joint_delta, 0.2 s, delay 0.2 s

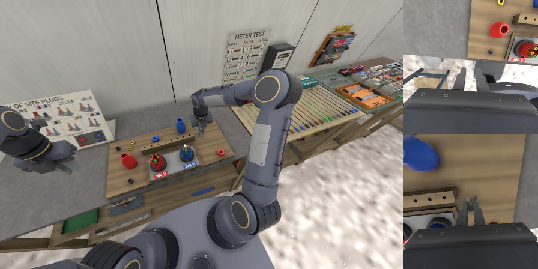R joints 1 35 10 93 -31 59 27, 498 -185 96, 0 0 -100, -3 -100 0, 12. L joints -28 0 -32 102 -21 77 1, 367 318 249, 1 0 -100, 1 -100 0, 21. Torso joints 531. Base. Camera 44 -25 678, 58 -21 -78, -34 -94 0

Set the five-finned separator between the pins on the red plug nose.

R408455512486534584614488 L500501500500500500500500 B500500500
